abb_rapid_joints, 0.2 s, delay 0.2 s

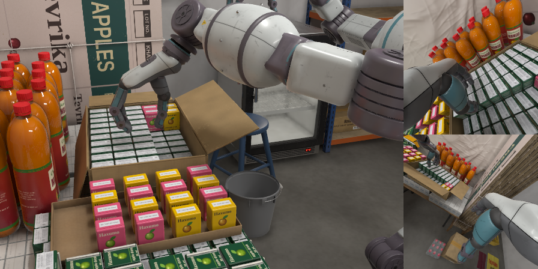R joints -25 79 107 119 96 -98 19, 451 -559 427, 0 0 -100, 100 0 0, 119, tips 21 -14 152, 30 130 154, 6 130 155. L joints 132 13 -88 80 60 -81 69, 887 -129 250, 4 1 -100, -100 -1 -4, 52, tips 21 -22 154, 34 -94 154, 9 -94 155. Torso joints 316. Base. Camera 992 775 622, -24 -88 -41, -96 26 0
T_ROB_R: MoveAbsJ [-25.4,78.8,106.7,119.4,96.2,-98.0,18.8], vmax, fine, tool0;
T_ROB_R: g_MoveTo 119.0;
T_ROB_R: Set_thumb [21.3,-13.6,151.9];
T_ROB_R: Set_index [29.9,129.6,153.6];
T_ROB_R: Set_middle [5.8,130.3,154.5];
T_ROB_L: MoveAbsJ [131.9,12.6,-87.8,79.9,59.9,-80.9,69.3], vmax, fine, tool0;
T_ROB_L: g_MoveTo 51.8;
T_ROB_L: Set_thumb [21.1,-21.6,153.5];
T_ROB_L: Set_index [33.8,-93.8,154.5];
T_ROB_L: Set_middle [8.8,-93.7,154.8];
Set_torso [316.2];
Set_base [0.0,0.0,0.0];

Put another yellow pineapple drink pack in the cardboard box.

T_ROB_R: Set_thumb [21.2,-13.5,151.9];
T_ROB_L: MoveAbsJ [131.3,21.2,-87.3,82.5,60.8,-78.4,64.7], vmax, fine, tool0;
T_ROB_L: Set_thumb [21.0,-21.2,153.5];
T_ROB_L: Set_index [33.7,-93.2,154.4];
T_ROB_L: Set_middle [8.8,-93.8,154.8];
